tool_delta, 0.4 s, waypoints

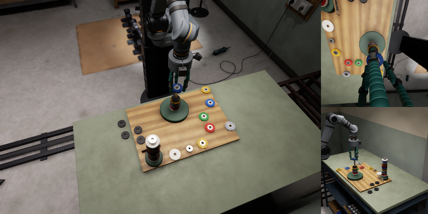R 85 683 579, 1 100 -1, -91 1 42, 57. Base. Camera 914, 0 83 56, 100 0 0

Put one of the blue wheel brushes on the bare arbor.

R501500557501500501493 B500499500
